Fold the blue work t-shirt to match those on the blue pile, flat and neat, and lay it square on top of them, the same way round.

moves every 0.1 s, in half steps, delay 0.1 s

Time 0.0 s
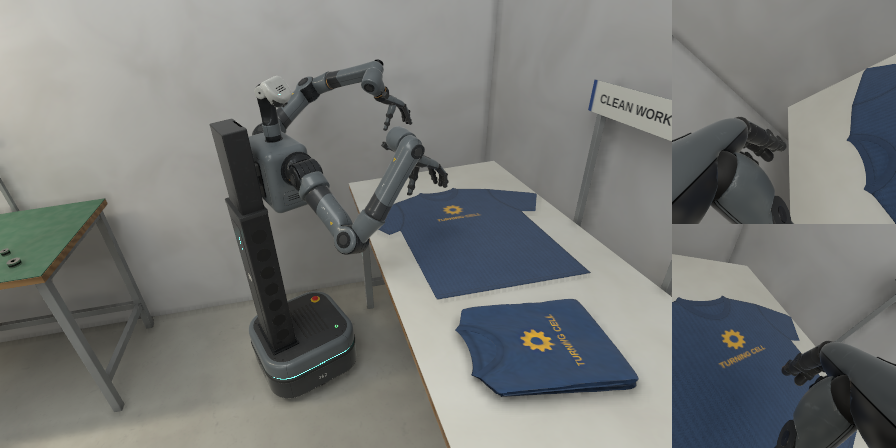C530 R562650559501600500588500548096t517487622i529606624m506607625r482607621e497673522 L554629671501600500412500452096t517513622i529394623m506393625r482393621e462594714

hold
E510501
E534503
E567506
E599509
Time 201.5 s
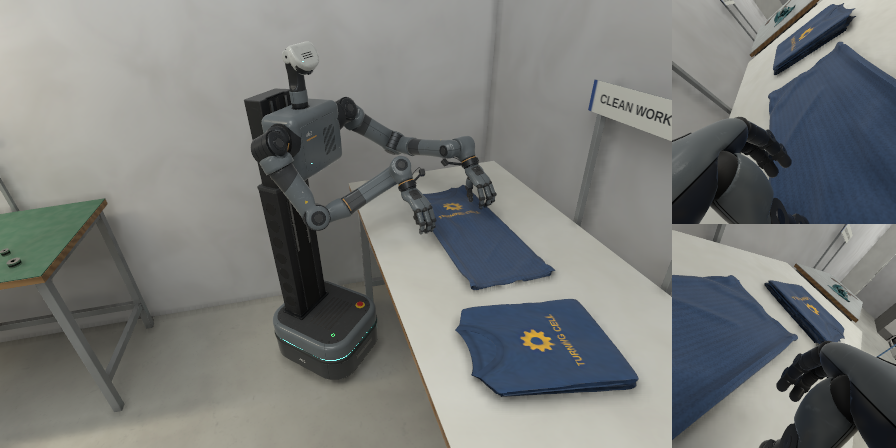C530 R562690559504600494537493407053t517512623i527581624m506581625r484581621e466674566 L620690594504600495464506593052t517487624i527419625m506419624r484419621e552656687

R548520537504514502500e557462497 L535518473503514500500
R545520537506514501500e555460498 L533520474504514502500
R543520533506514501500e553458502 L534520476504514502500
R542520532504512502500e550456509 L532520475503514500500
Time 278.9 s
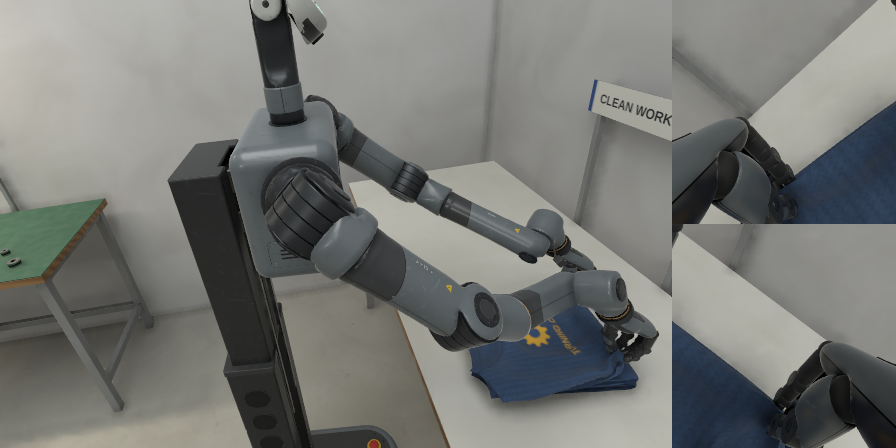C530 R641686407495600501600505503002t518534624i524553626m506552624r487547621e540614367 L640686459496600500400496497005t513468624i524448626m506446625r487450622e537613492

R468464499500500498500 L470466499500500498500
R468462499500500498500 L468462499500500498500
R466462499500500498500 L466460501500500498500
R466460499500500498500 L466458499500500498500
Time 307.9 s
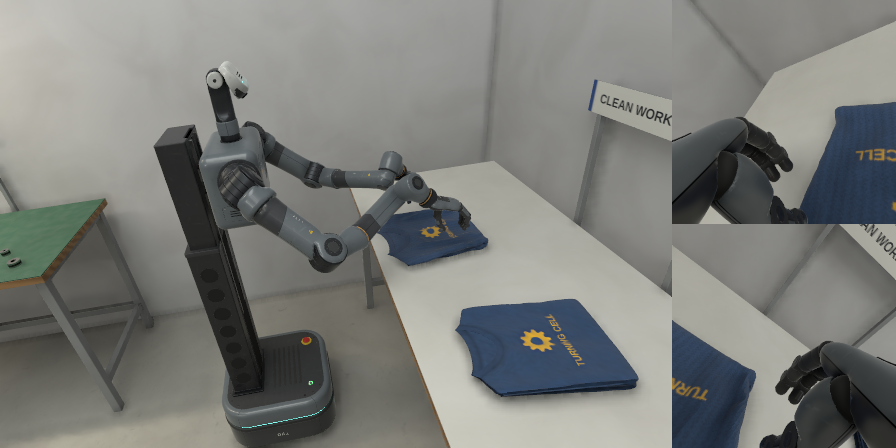C530 R581679538520598501598480504044t517516624i526577625m506577625r485577621e480655480 L557682604506600506443508419040t517482624i526425625m506425625r485425621e464658624

R466500481499504504500 L448516495495474503500
R466500481 L452518495497476504500
R466500483500502502500 L454520495497478504500
R466500483499504504500 L460520494495480503500
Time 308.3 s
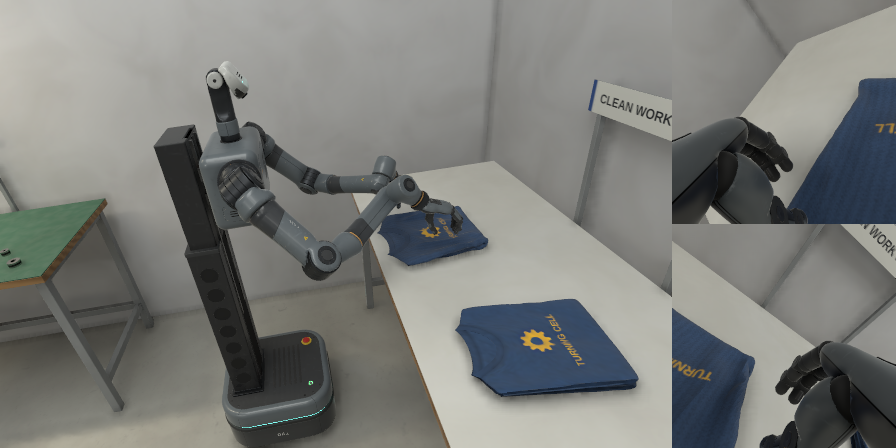C530 R574679534519598501598481502044t517516624i526577625m506577625r485577621e476658475 L546686603503600504459505409040t517482624i526425625m506425625r485425621e459663622

R468500485e485502478 L464520495496482501500e472528459
R468500485500502502500 L468522495498484502500e467532449
R470500486500502502500 L470526496500486502500e470524459
R472500486499504504500 L474528496500488502500e475518476
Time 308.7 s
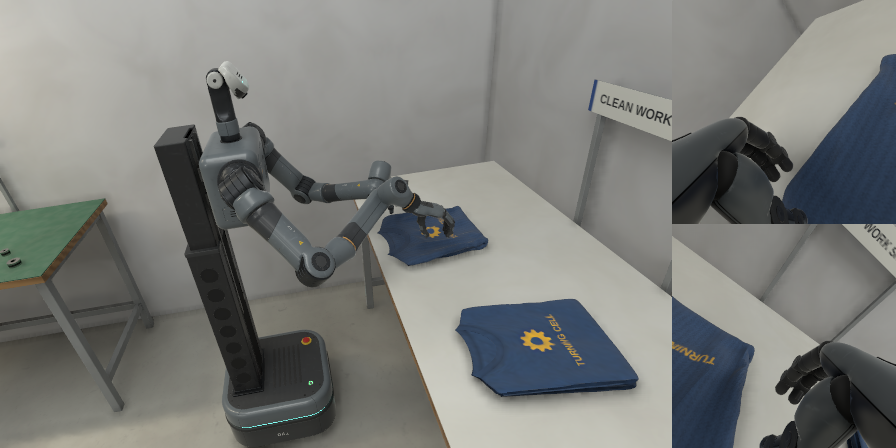C530 R566679531517599500599483499044t517516624i526577625m506577625r485577621e472659470 L538690602501600501472501404040t517482624i526425625m506425625r485425621e453669614

R473498488 L476532499500490502500
R473500490500502502500 L480532499500492500500
R475500490500502502500 L482532497500492500500
R479500489 L484528498500494500500
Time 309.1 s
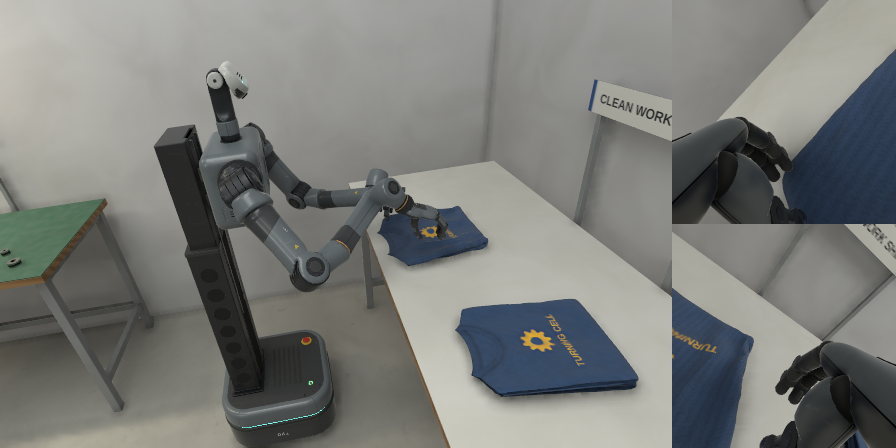C530 R560679528515599500599485497044t517516624i526577625m506577625r485577621e468660467 L533697601501600501479501402040t517482624i526425625m506425625r485425621e448673611

R481500491500502502500 L486524498500496500500
R487500494 L492516499
hold
hold
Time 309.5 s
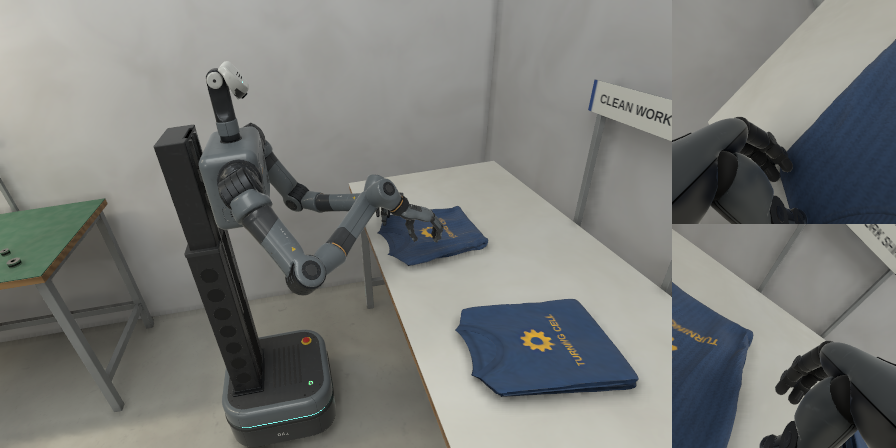C530 R557679526515599500599485496044t517516624i526577625m506577625r485577621e465661465 L531702601501600501482501402040t517482624i526425625m506425625r485425621e445675610

hold
hold
L500502498500498500500
L503506494
L503508492502498500500
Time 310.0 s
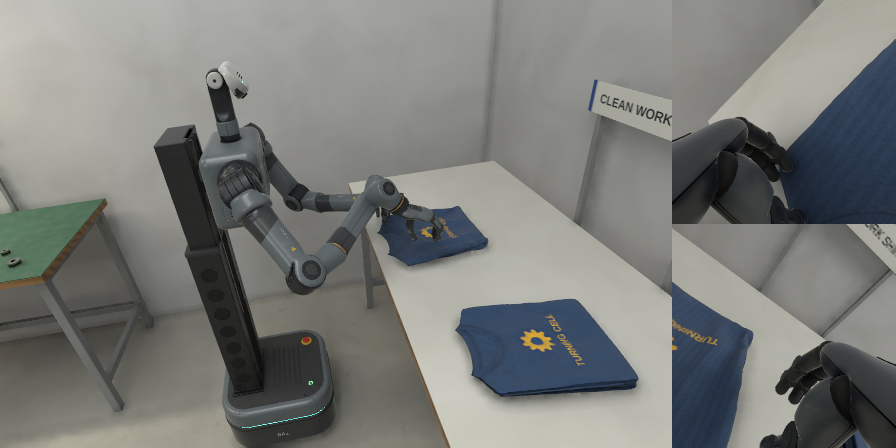C530 R557679526514599500599486496044t517516624i526577625m506577625r485577621e465661465 L531702600501600501482501402040t517482624i526425625m506425625r485425621e445674610

L503508492504496501500
L505508493
L505508495504498499500
L503506494
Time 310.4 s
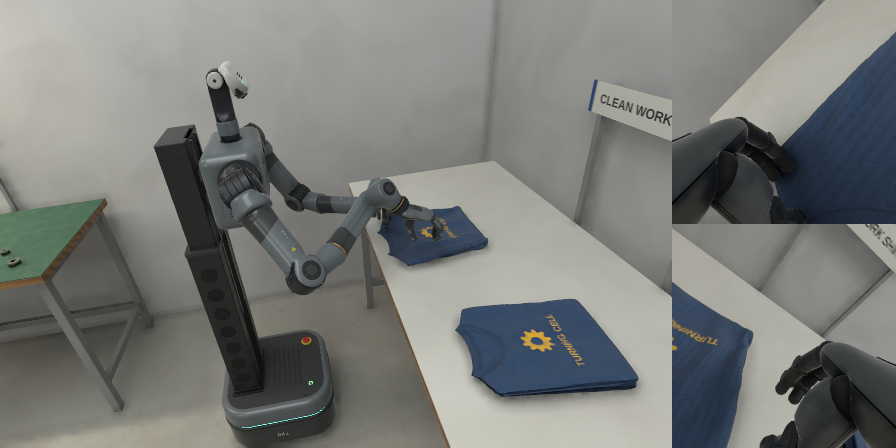C530 R557679526514599500599486496044t517516624i526577625m506577625r485577621e465661465 L532704599500600503484503401040t517482624i526425625m506425625r485425621e446674608

L503506494502498500500
hold
hold
hold
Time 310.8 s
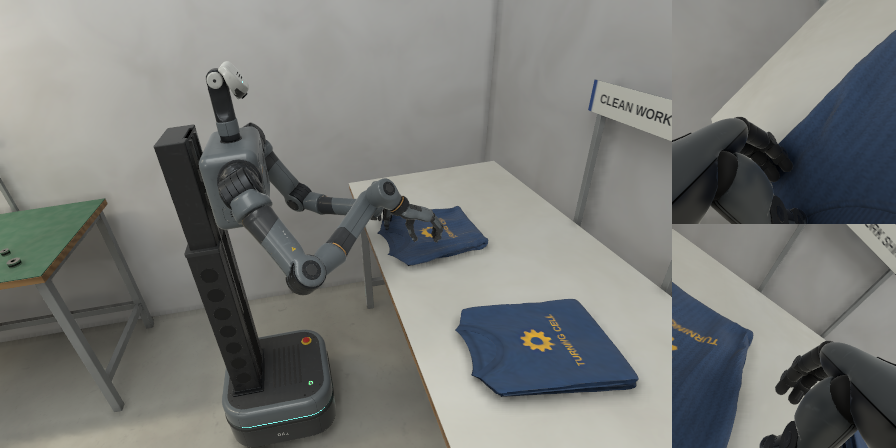C530 R557679526514599500599486496044t517516624i526577625m506577625r485577621e465661465 L533705598500600505486505401040t517482624i526425625m506425625r485425621e447673607

L500506500
L500510500
hold
L500504500i500501500
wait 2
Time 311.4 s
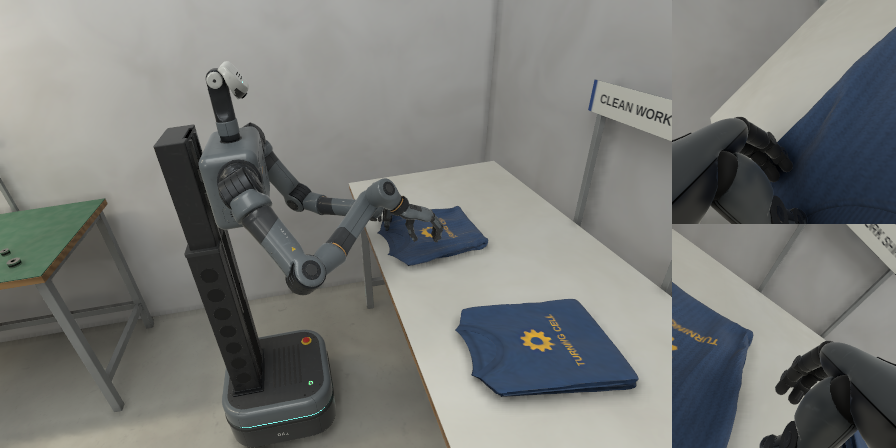C530 R557679526514599500599486496044t517516624i526577625m506577625r485577621e465661465 L533706598501600505486505401040t517481624i526425625m506425625r485425621e447673607

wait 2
L498502500501500496500
L496502499499500490500
L494504501500502486500
L494504501500502486500
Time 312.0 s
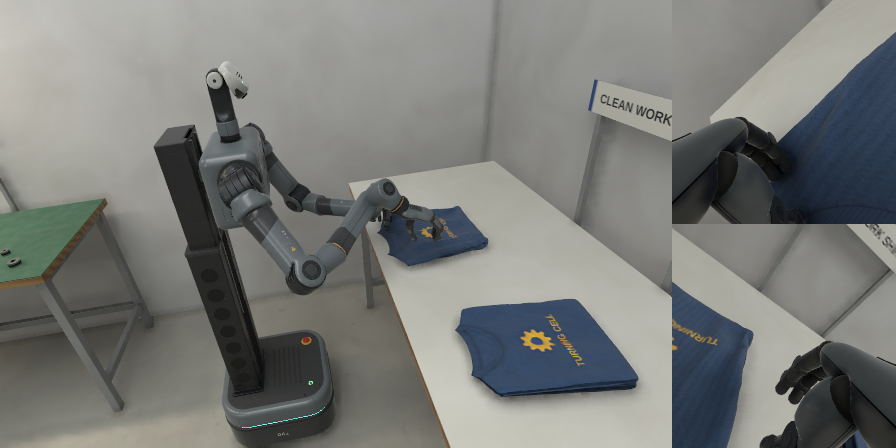C530 R557679526514599500599486496044t517516624i526577625m506577625r485577621e465661465 L532706598505600505486506401040t517481624i526425625m506425625r485425621e446674608

L494504501500500484500
L494504501500500484500
L494502501500502486500t499501500
L494504501499502490500
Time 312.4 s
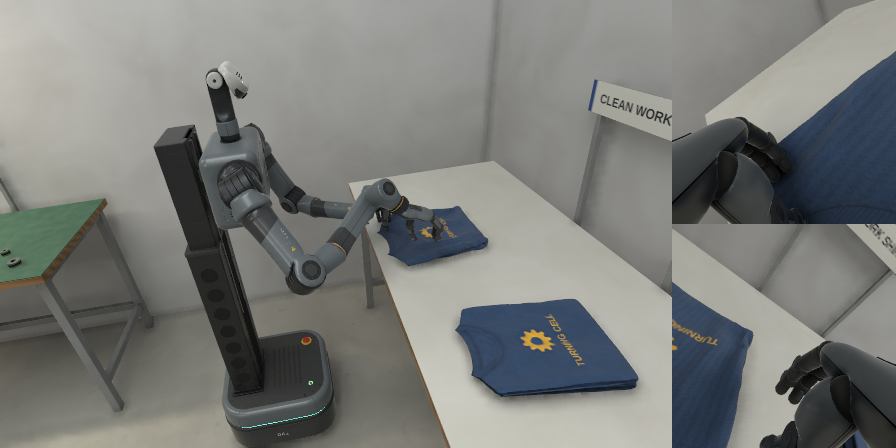C530 R557679526514599500599486496044t517516624i526577625m506577625r485577621e465661465 L532706598517598505486507401040t517481624i526425625m506425625r485425621e440677610

L496504501501500494500i500500499
hold
hold
Li500500501
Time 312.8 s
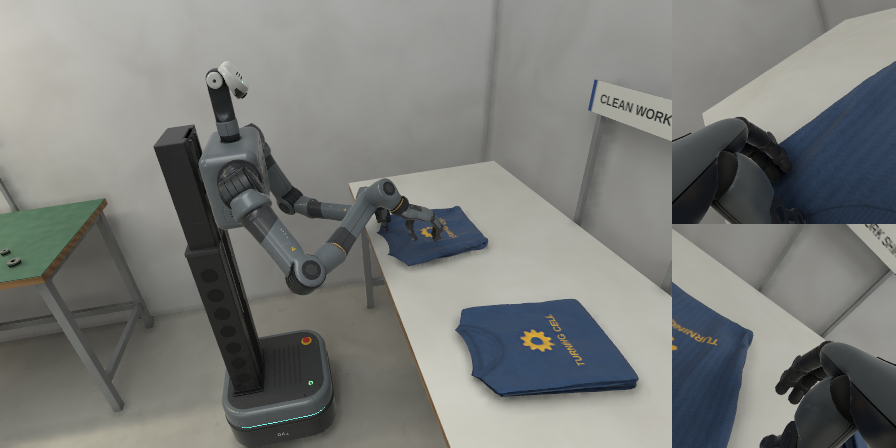C530 R557679526514599500599486496044t517516624i526577625m506577625r485577621e465661465 L531706598522597505486508401040t517482624i526425624m506425625r485425621e438678611

hold
hold
L500506500
hold
Lt498501500
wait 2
L498504502t500495500i499506500m500505500r500505500
hold
L500504502i499506500m500505500r500505500
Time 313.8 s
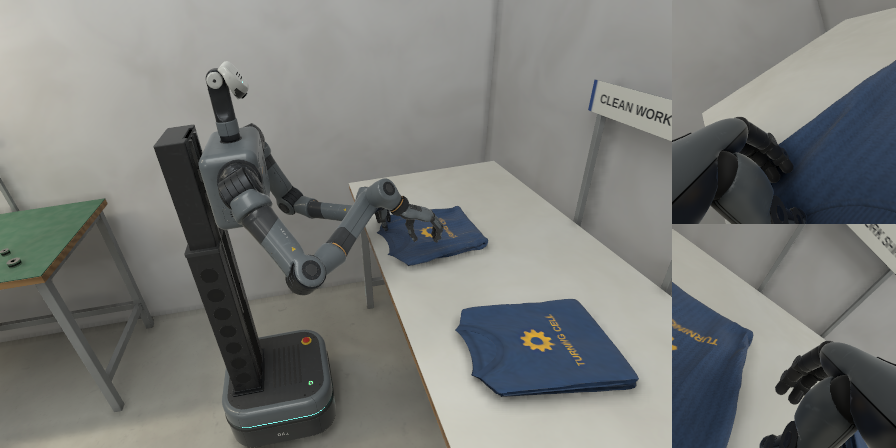C530 R557679526514599500599486496044t517516624i526577625m506577625r485577621e465661465 L531706598522597505486508401035t517480624i526428625m506427625r485427621e438678611

Lt500496500i499507500m500505500r500505500
Lt500496500i499507500m500505500r500505500
Lt500496500i499507499m500505500r500505500
Lt499495500i499508499m500505500r500505500
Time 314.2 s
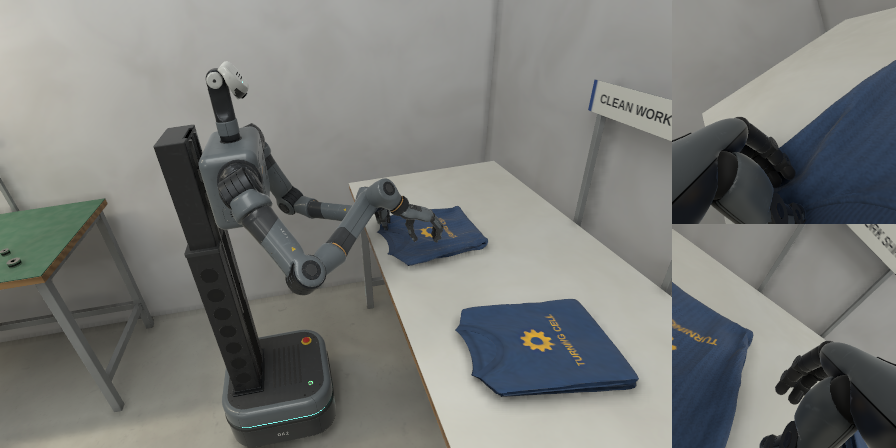C530 R557679526514599500599486496044t517516624i526577625m506577625r485577621e465661465 L531706598522597505485508401025t517476624i525436625m506433625r486433621e438678611

Lt499495500m500505500r500505500
Lt499495500i500505500m500505500r500505500
Lt500494500i500505500m500505500r500505500
L500502502t500494500i500505500m500505500r500505500
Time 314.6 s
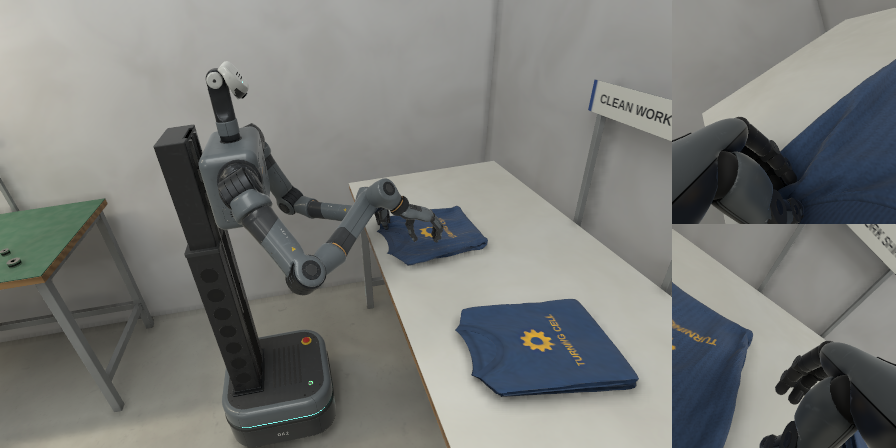C530 R557679526514599500599486496044t517516624i526577625m506577625r485577621e465661465 L531706598522597505485508401014t517472624i524442625m506439625r486440621e438678611

Lt500493500i499506500m500506500r500505500
Lt499493500i499506500m500506500r500505500
L500500502t499492499i499507498m500506499r500506500
Lt500491499m500506499r501506500
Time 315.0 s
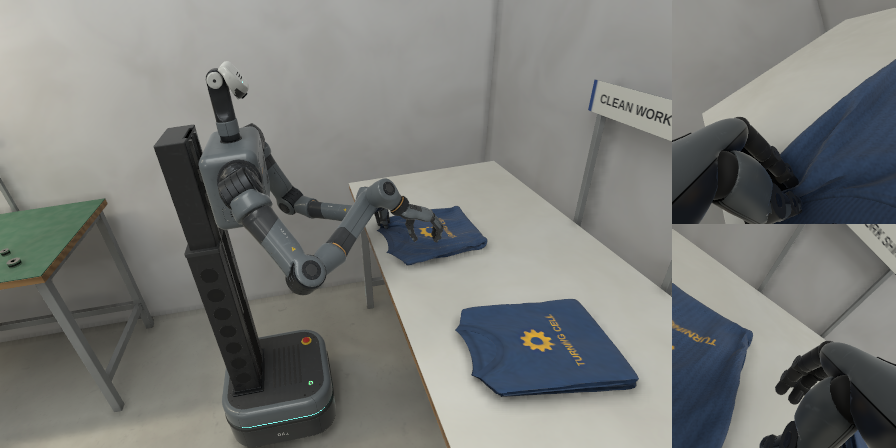C530 R557679526514599500599486496044t517516624i526577625m506577625r485577621e465661465 L531706598522597505485508401004t517467625i524447626m506445625r487446621e438678611

Lt500496498i500503499m500506499r501506500
L498500500t500491498i500504499m500502499
Lt501483495i499508497m500504498
Lt502476492i499512495m500505497
